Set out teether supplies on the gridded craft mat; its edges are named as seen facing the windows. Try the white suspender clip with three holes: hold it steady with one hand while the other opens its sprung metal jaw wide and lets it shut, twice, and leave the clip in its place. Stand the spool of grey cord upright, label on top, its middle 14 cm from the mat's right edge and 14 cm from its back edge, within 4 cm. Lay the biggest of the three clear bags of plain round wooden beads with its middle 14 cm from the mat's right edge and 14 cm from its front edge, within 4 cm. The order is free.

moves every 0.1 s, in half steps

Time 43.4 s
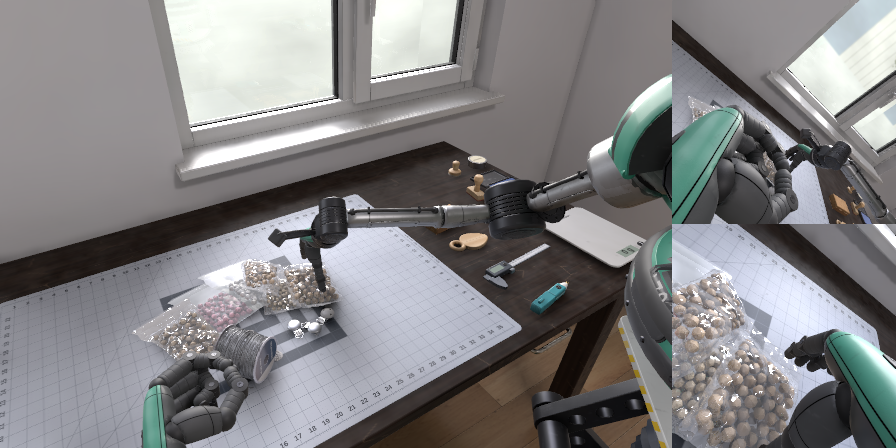C534 R485655434501600500465500594096t516487623i521606624m504606625r488607621l472604602e579606417 L472598326562509578579500438000t517460605i520448607m507456568r490459560l478460555e539605244

R500538500
R500526500
R500516500
R500508500
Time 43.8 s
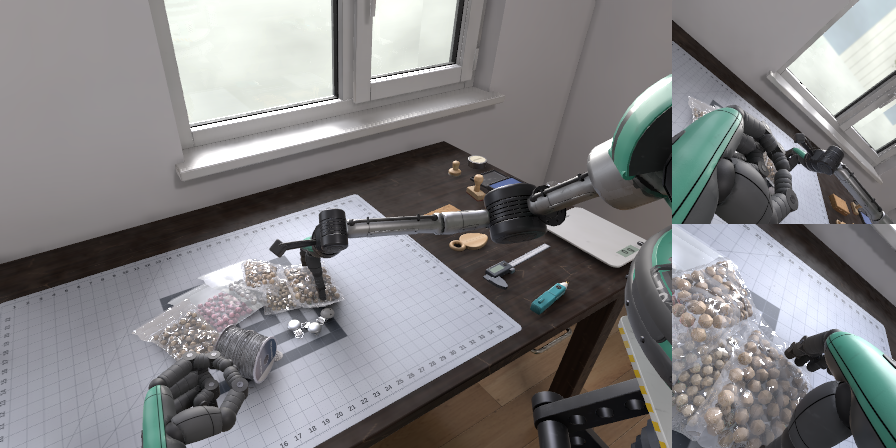C534 R485659434500600500465500594096t516487623i521606624m504606625r488607621l472604602e579607415 L472598326562509578579500438000t517460605i520448607m507456568r490459560l478460555e539605244

Rt499501500
hold
Rt499508502i500493502m500498500r500497500l500498501
Rt500511502i500490502m500495500r500495500l500497502
Ri500491501r500495500
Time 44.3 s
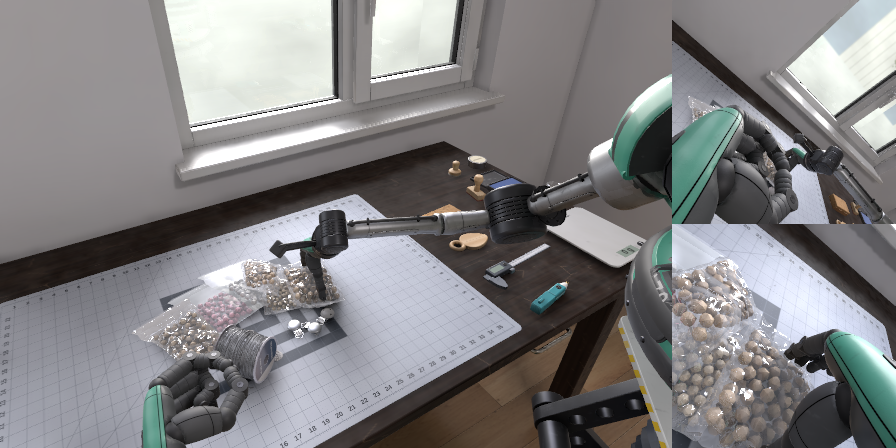C534 R485660434500600500465500594096t515491624i521602625m504604625r488604622l472603603e579607415 L472598326562508578579500438000t517460605i520448607m507456568r490459560l478460555e539605245

Ri500494500m500495500r500495500
Rt500506500i500495500m500495500r500495500l500497501
Rt500506500i500494500m500495500r500495500l500496502
Rt500506500i500493500m500495500r500495500l500498501
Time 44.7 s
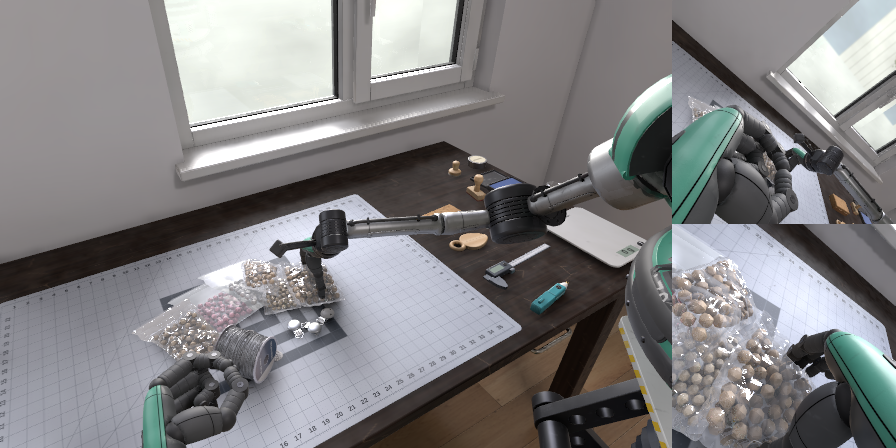C534 R485660434500600500466500594086t515496624i521596625m504599625r488598621l472599605e579607415 L472598326562508578578500438000t517460605i520448607m507456568r490459560l478460555e539605245

Rt500507500i500493500m500495500r500495500l500501500
Rt500508501i500493501m500495500r500495500l500499500
Rt500508501i500492501m500495500r500495500l501498501
Rt500508501m500495500r500495500
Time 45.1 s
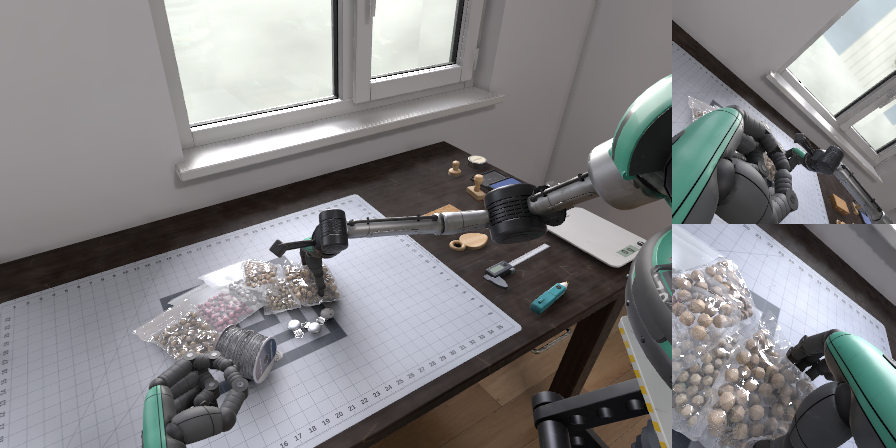C534 R485660434500600500466500594077t515501624i521591625m504594625r488593621l472598605e579607415 L472598326562508578578500438000t517460605i520448607m507456568r490459560l478460555e539605245

Rt500505500m500495500r500495500
Rm500495500r500495500l500497501
Rt500504500i501496500m500495500r500495500l500496502
Rt500505500i501496500m500495500r500495500l500497501
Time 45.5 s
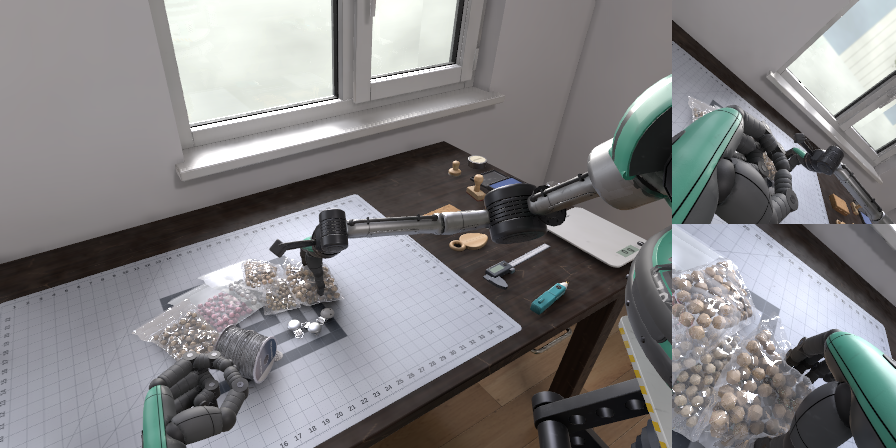C534 R485659434500600500466500594068t515504624i521587626m504588625r488587621l472595607e579607415 L472598326562508578578500438000t517460605i520448607m507456568r490459560l478460555e539605245

Rt500506500i500496500m500495500r500495500l500497501
Ri500495500m500495500r500495500l500492502
Rm500495500r499495500l500491502
Rt500506500i500495500m500495500r499495500l500492501
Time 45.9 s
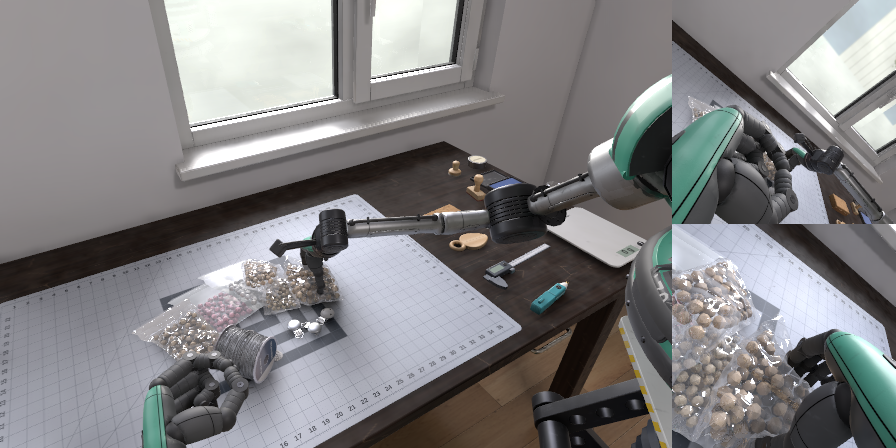C534 R485659434500600500466500594063t515506624i521583625m504584625r488583621l472587609e579607415 L472598326562508578578500438000t517460605i520448607m507456568r490459560l478460555e539605245

Ri500495500m500495500r500495500l500495500
R502504499t500506500i500495500m500495500r500495500l500496500
Rt501506500i500495500m500495500r500495500l500496500
Rt500506501i500495500m500494500r500495500l500495500
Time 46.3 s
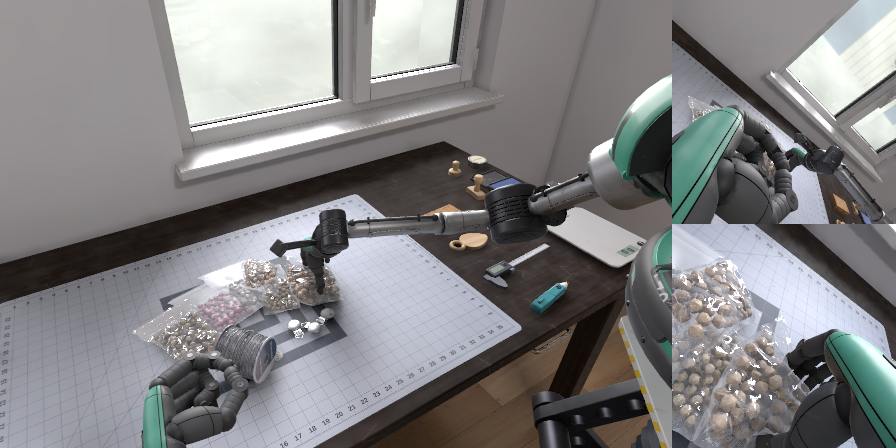C534 R485659434500600500466500594056t515508624i521580626m504579626r488578622l472581609e580607415 L472598326562508578578500438000t517460605i520448607m507456568r490459560l478460555e539605245

Rt500506501i500495500m500494500r500495500
Rt500506500i500495500m500494500r500495500l500496500
Rt500505500i500495500m500494500r500495500l500495500
Rt500500499i500494500m500494500r500495500
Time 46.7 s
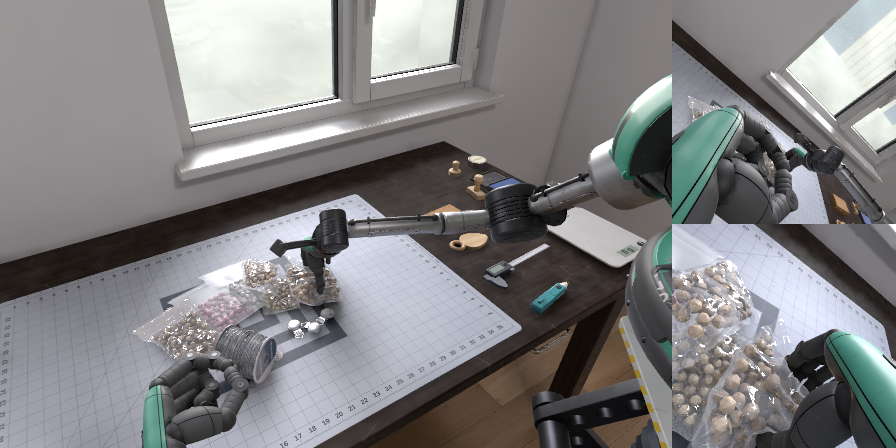C534 R485659434500600500466500594051t515509625i521576626m504575626r488573622l472575609e580607415 L472598326562508578579500438000t517460605i520448607m507456568r490459560l478460555e539605245

Rt500499500i500494500m500493499r500495500l500495500
Ri500493500m500493499r500494500l500495500
Ri500493499m501493499r500494500l500495500
Ri500493499r500494500l500495500
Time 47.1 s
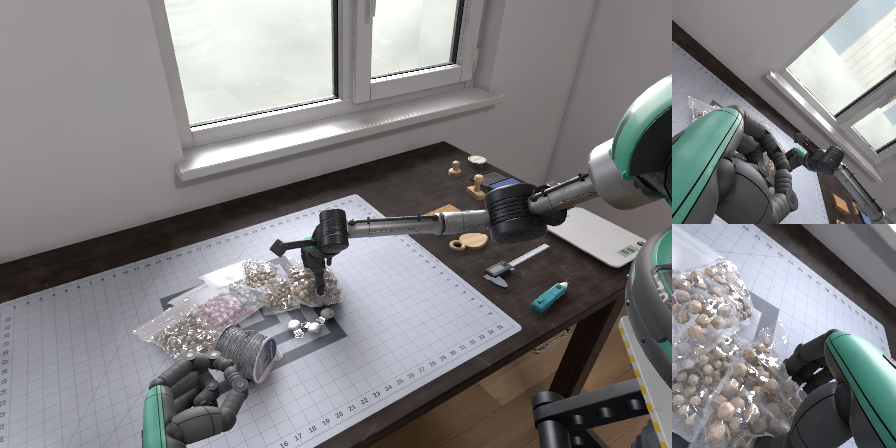C534 R485659434500600500466500594050t515504624i521570626m503569626r488568622l472569609e580607415 L472598326562508578578500438000t517460605i520448607m507456568r490459560l478460555e539605245

Rt500503500i500493500m501494500r500494499l500495500
Rt500503500m500494500r500494499l500495500
Ri500494500m500494500r500494499l500495500
Ri500493499m500494499r500495500l500494500
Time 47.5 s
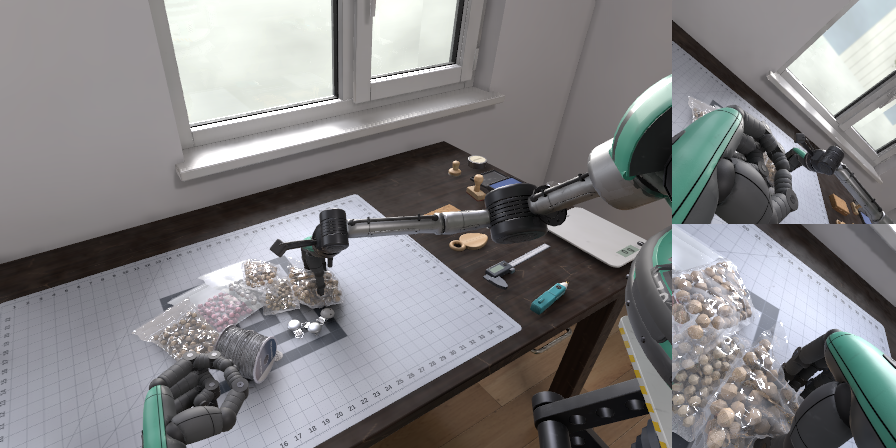C534 R485659434500600500466500594046t515503624i521564626m504563626r488561621l472563609e580607415 L472598326562508578578500438000t517460605i520448607m507456568r490459560l478460555e539605245

Ri500492499m500493499r500495500l500494500
Rm500493499r500495500l500494500
Ri500494500r500495500l501494500
Ri500494500m500494500r500495500l501494500
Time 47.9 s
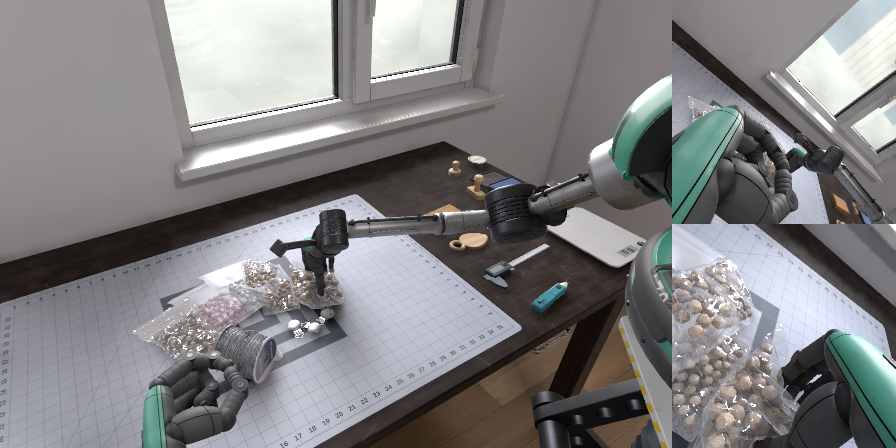C534 R485659434500600500466500594041t515502624i521558626m504558626r487556622l472556609e580607415 L472598326562508578578500438000t517460605i520448607m507456568r490459560l478460555e539605245

Ri500494499m500494499r500495500l500494500
Ri500493499m500493499r500494500l500495500
Ri500493499m500498499r500494500
Rr500495499
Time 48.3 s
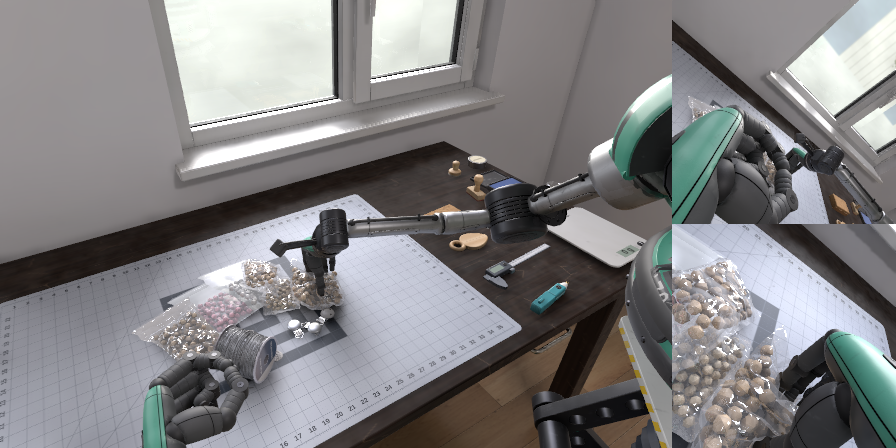C534 R485659434500600500466500594038t515501624i521553626m504556627r487551622l472549610e580607415 L472598326562508578578500438000t517460605i520448607m507456568r490459560l478460555e539605245

Ri500493498
Rt500510500i500496498m500495498
Rt500515500i500494498m500494498
Rt500519499i499493497m501493497
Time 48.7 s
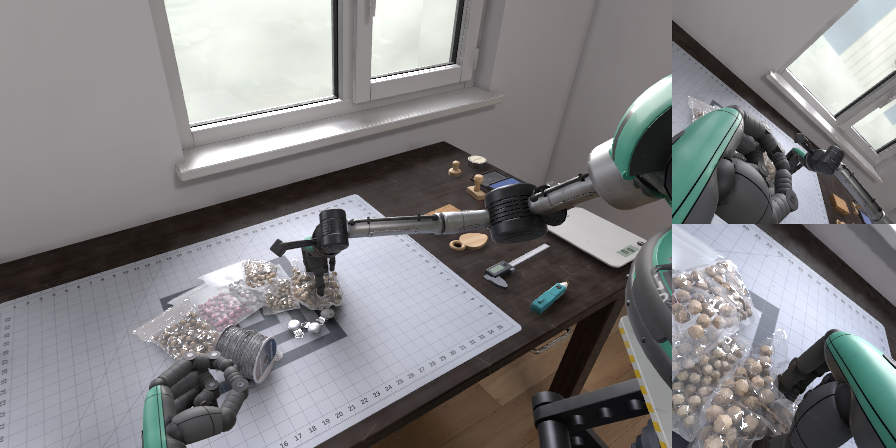C534 R485659434500600500466500594037t516502624i521551626m503556626r487549622l472549610e580607415 L472598326562508578578500438000t517460605i520448607m507456568r490459560l478460555e539605245

Rt500521499i499490496m501491497
Rt500521499i499489496m501490497
R500506500m500490498r501497499
Rt499519499m500491498
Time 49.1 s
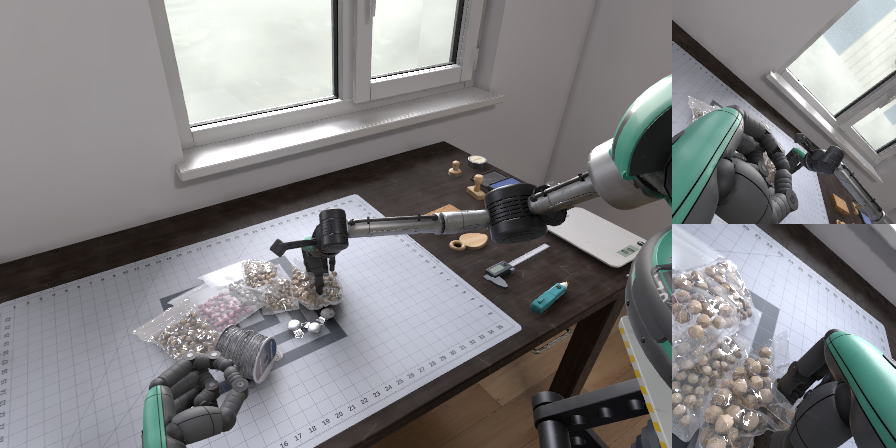C534 R485659434500600500466500594025t516508624i522547625m503550626r487549622l472549610e580607415 L472598326562508578579500438000t517460605i520448607m507456568r490459560l478460555e539605244

Rt499520498
Rt500520498
Rt500520498
hold
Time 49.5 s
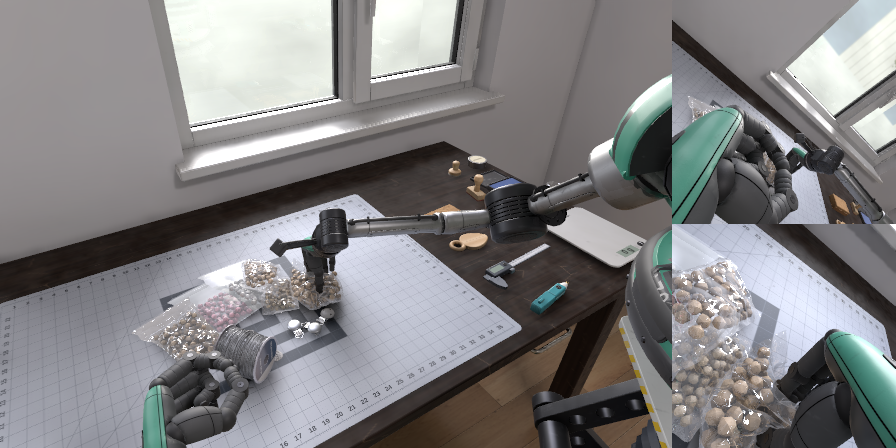C534 R485659434500600500466500594020t515512624i521546624m503548626r487549622l472549610e579607415 L472598326562508578578500438000t517460605i520448607m507456568r490459560l478460555e539605245

R501504498
R501498498t501518498
R500490500i499495498
R502478501t501516498
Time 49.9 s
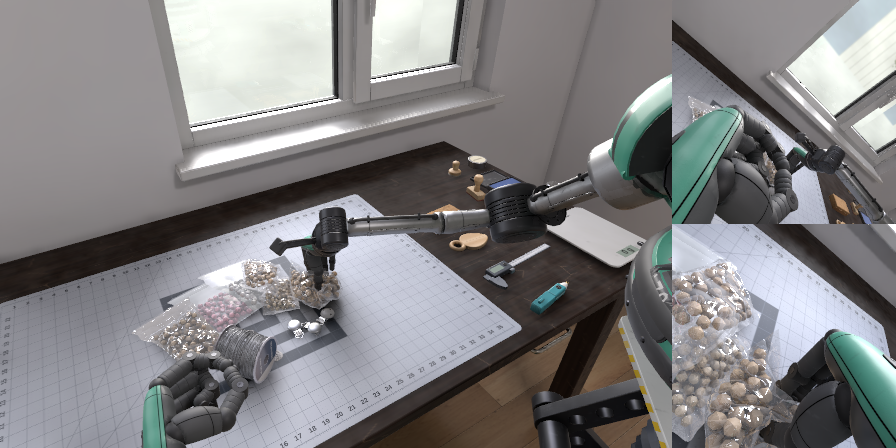C534 R485658434501600500465500594011t516520624i521545624m503546625r487548622l472549610e580607416 L472598326562508578579500438000t517460605i520448607m507456568r490459560l478460555e539605244

R502462501m501497498e504490516
R505448497
R509440497t500511498
R512438495
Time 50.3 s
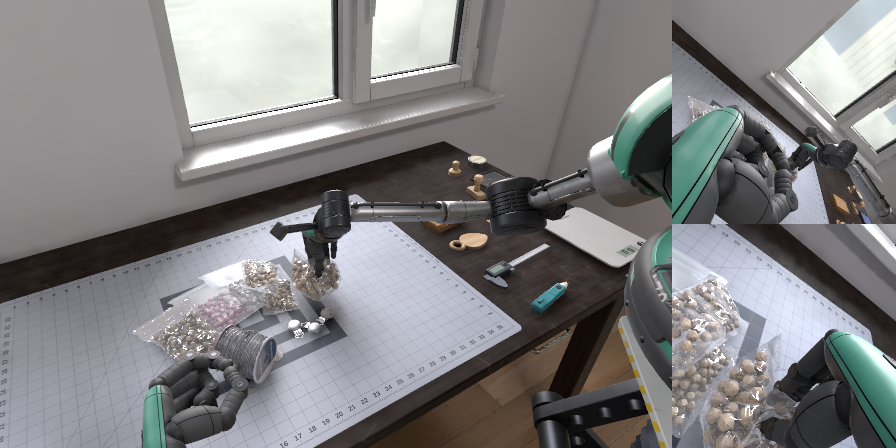C534 R486648433500600500465500594008t516522624i521545624m504547625r487548622l472549610e580605419 L472598326562508578578500438000t517460605i520448607m507456568r490459560l478460555e539605244

R513442498
R511456497
R507472498
R504486499
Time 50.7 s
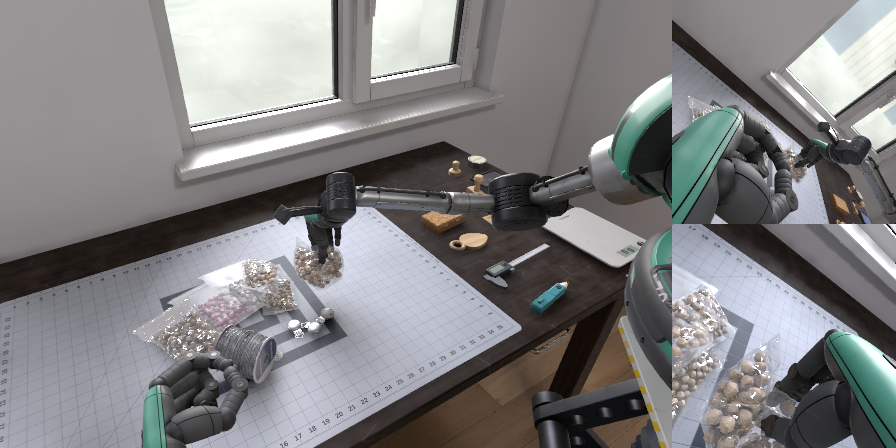C534 R488640433500600500465500594006t517524624i521544623m504546625r488548622l472549610e582604421 L472598326562508578578500438000t517460605i520448607m507456568r490459560l478460555e539605244

hold
hold
Lt500499500
hold
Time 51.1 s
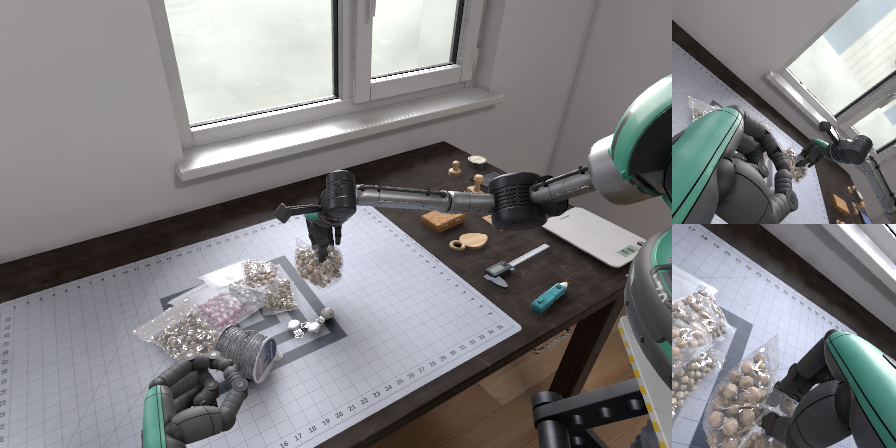C534 R488640433500600500465500594004t517526623i521544623m504546625r488547622l472549610e582604421 L472598326562508578578500438000t517460605i520448607m507456568r490459560l478460555e539605244

Li500501499
Rt499507499
hold
hold
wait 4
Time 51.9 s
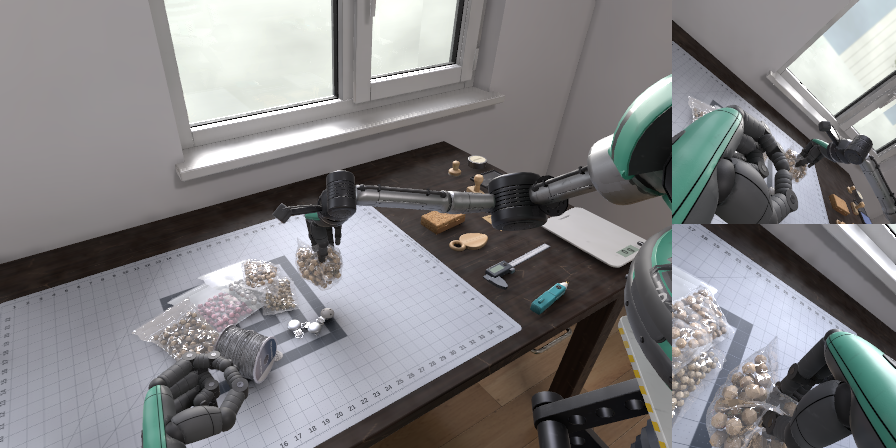C534 R488640433500600500465500594002t517527624i521543623m504545624r488548622l472549610e582604421 L472598326562508578578500438000t517460606i519448607m507456568r490459560l478460555e539605244

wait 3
Li500502499
hold
hold
Lt500498499i501502499
hold
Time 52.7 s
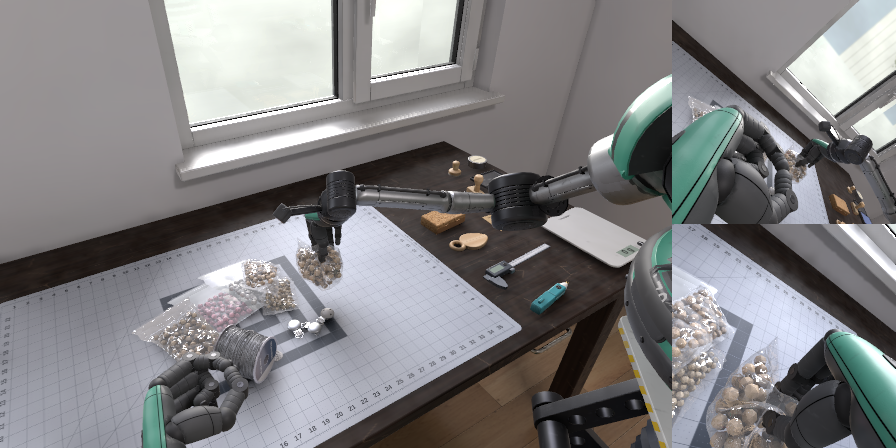C534 R488640433500600500465500594002t516527624i521543623m504545624r488548622l472549610e582604421 L472598326562508578578500438000t517460606i519448607m507456568r490459560l478460555e539605244

hold
hold
hold
hold
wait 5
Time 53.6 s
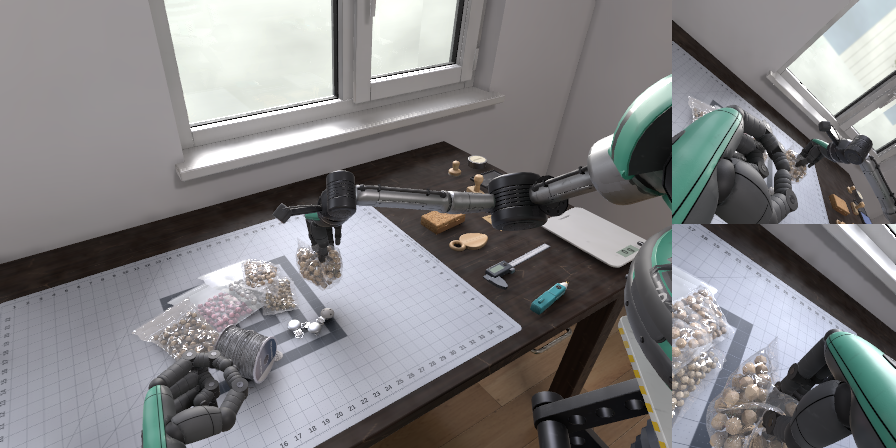C534 R488640433500600500465500594002t516527624i521543623m504545624r488548622l472549610e582604421 L472598326562508578578500438000t517460605i520448607m507456568r490459560l478460555e539605244

hold
hold
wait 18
R514500494499498502500
R531502487
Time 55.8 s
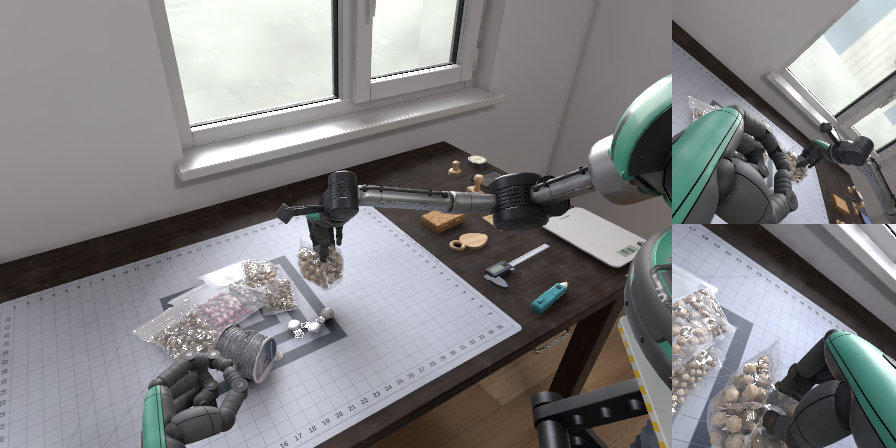C534 R490640432500600500465500594002t516527624i521543623m504545624r488547622l472549610e583604421 L472598326562508578578500438000t517460605i520448607m507456568r490459560l478460555e539605244

R561504477500494500500
R583504469500492500500e573508527
R600506462500490500500e589504531
R605506459498490499500e591498530
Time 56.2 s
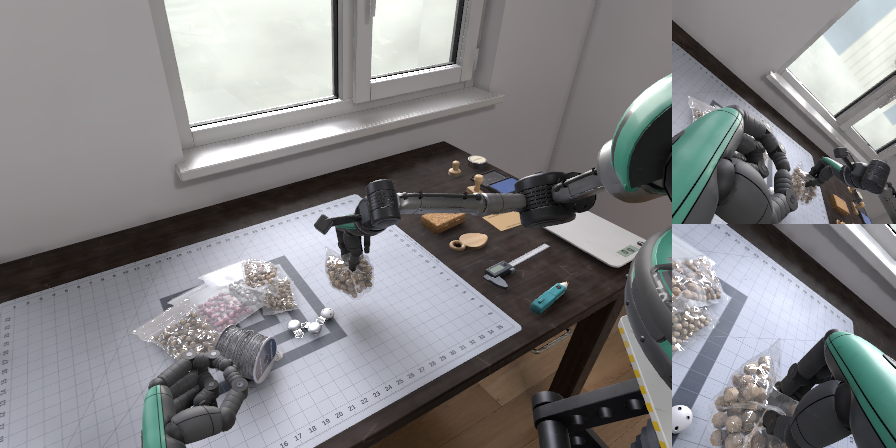C534 R507641425499600501459499591002t516527624i521543623m504545624r488547622l472549610e597606426 L472598326562508578578500438000t517460605i520448607m507456568r490459560l478460555e539605245

R607508458499490498500e594492529
R607506460499490498500
R609506458499490498500
R607508460498490499500
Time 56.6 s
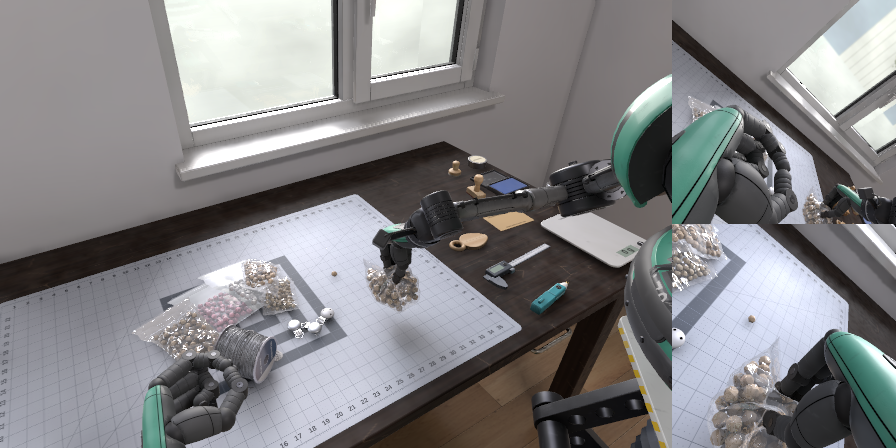C534 R528643417499600500453500588002t516527624i521543623m504545624r488547622l472549610e616603431 L472598326562508578578500438000t517460605i520448607m507456568r490459560l478460555e539605244

R597514463500492500500
R583522467501492498500e561460519
R557536478e540472512
R533546487499496498500e525490501
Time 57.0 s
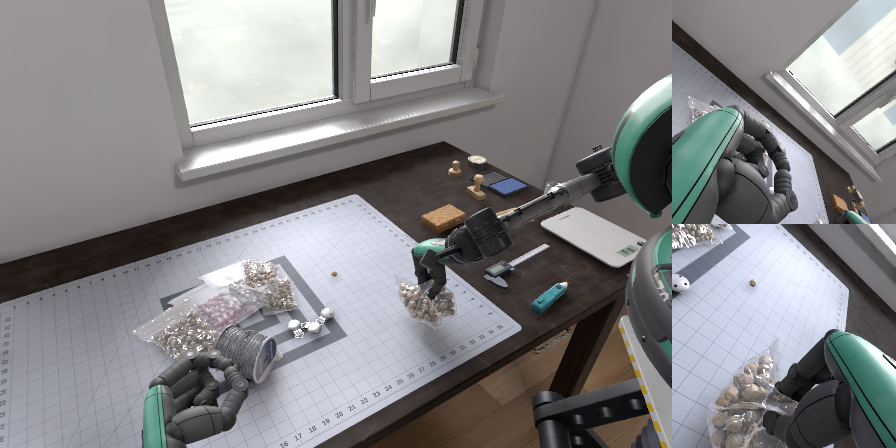C534 R543649411500600501449499586002t516527624i521543623m504545624r488547622l472549610e629596435 L472598326562509578579500438000t517460605i520448607m507456568r490459560l478460555e539605245

R514548496e512506493
R505542497e507510492
R501528498
R502518501
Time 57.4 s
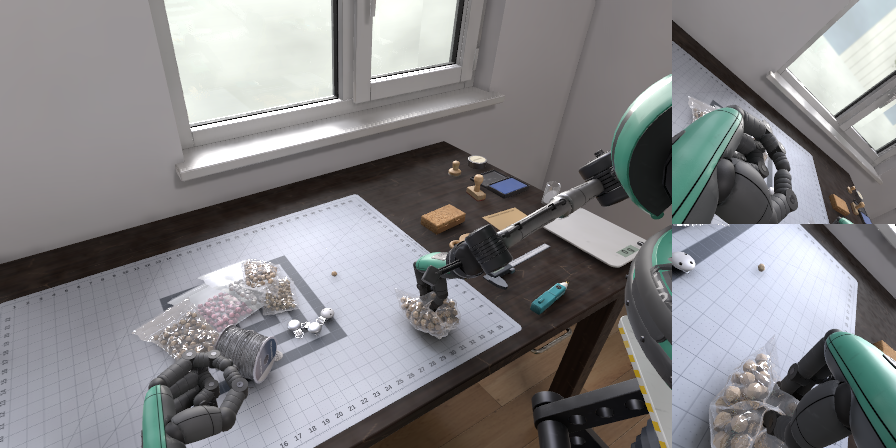C534 R544656411500600500449500586002t516527624i521544623m504544624r488547622l472549610e630597434 L472598326562509578579500438000t517460605i520448607m507456568r490459560l478460555e539605245

hold
R500506500
Lt501498500i500503499
hold
Li500502499
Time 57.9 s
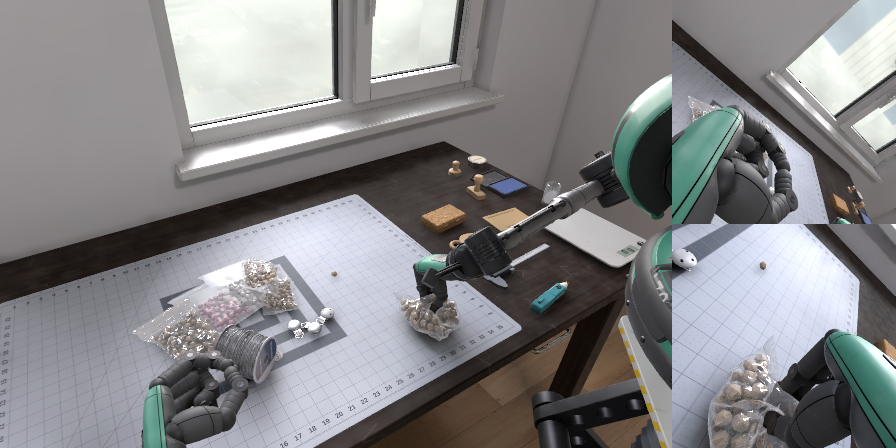C534 R544657411500600500449500586002t516527624i521544623m504545624r488547622l472549610e630597433 L472598326562508578578500438000t517460606i520449607m507456568r490459560l478460555e539605245

Lt500498499
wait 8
Lt500499499
hold
R499500502
R498498506
R494496513
R490494518
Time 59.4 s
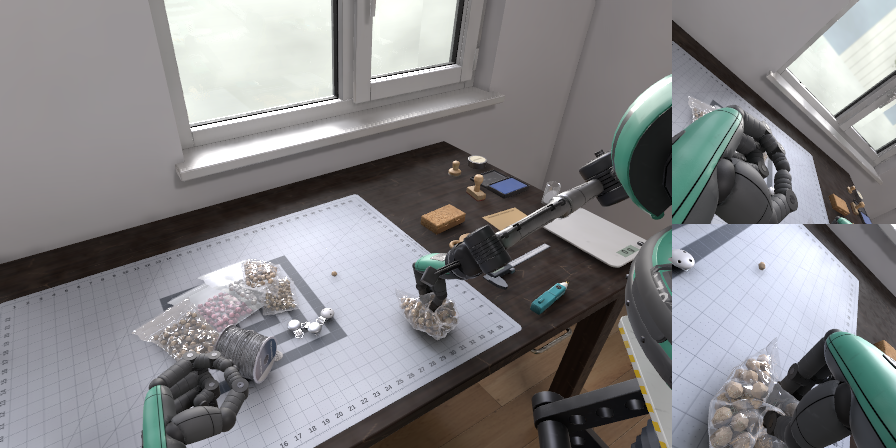C534 R544656412500600500449500586002t516527624i521543623m504545624r488547622l472549610e630597434 L472598326562508578579500438000t517460605i520449607m507456568r490459560l478460555e539605244

R487498521
R487504521
R488508517
R494508513
